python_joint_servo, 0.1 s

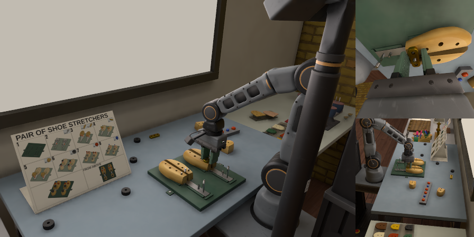R joints -16 -11 139 0 52 -81, 315 74 63, 0 1 -100, 99 11 0, 30. Torso joints 327. Base. Camera -316 730 600, 72 -57 -40, -60 -80 5
arm.servo_j([-0.279, -0.189, 2.424, 0.007, 0.903, -1.407])
arm.gripper.move(0.030)
torso.move(0.327)
base.move(0.000, 0.000, 0.000)

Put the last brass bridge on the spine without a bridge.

arm.servo_j([-0.279, -0.211, 2.407, 0.007, 0.941, -1.406])
arm.gripper.move(0.070)
